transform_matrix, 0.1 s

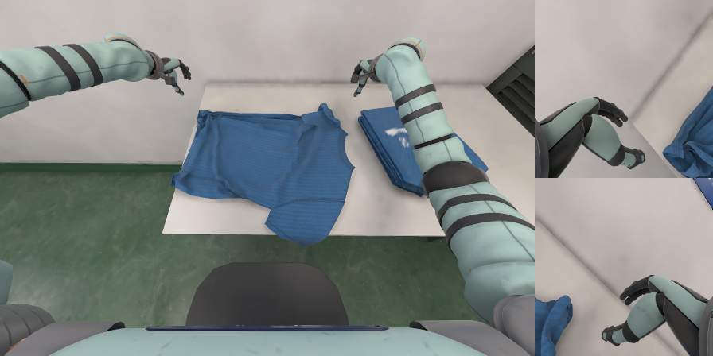R 725 -298 152, 26 -2 -96, 96 -8 27, 50, tips 13 8 105, 18 71 105, 4 71 105. L 727 277 155, 25 -6 -97, -94 20 -26, 50, tips 12 -8 104, 18 -70 105, 4 -71 105. Base. Head 0 50. Camera 156 0 513, 50 0 -86, 0 -100 0
right matrix: 0.084 0.961 0.265 0.725 0.996 -0.080 -0.025 -0.298 -0.003 0.266 -0.964 0.152; gripper: 0.050; thumb: 0.013 0.008 0.105; index: 0.018 0.071 0.105; middle: 0.004 0.071 0.105
left matrix: -0.213 -0.944 0.254 0.727 -0.977 0.205 -0.060 0.277 0.004 -0.260 -0.965 0.155; gripper: 0.050; thumb: 0.012 -0.008 0.104; index: 0.018 -0.070 0.105; middle: 0.004 -0.071 0.105
base: 0.000 0.000 0.000
head: -0.002 0.873

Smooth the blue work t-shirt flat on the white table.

right matrix: 0.076 0.964 0.255 0.722 0.997 -0.072 -0.022 -0.297 -0.003 0.256 -0.967 0.150; gripper: 0.049; index: 0.018 0.069 0.105; middle: 0.004 0.069 0.105
left matrix: -0.208 -0.947 0.244 0.728 -0.978 0.200 -0.059 0.276 0.007 -0.251 -0.968 0.151; gripper: 0.049; thumb: 0.012 -0.009 0.104; index: 0.018 -0.069 0.105; middle: 0.003 -0.070 0.105
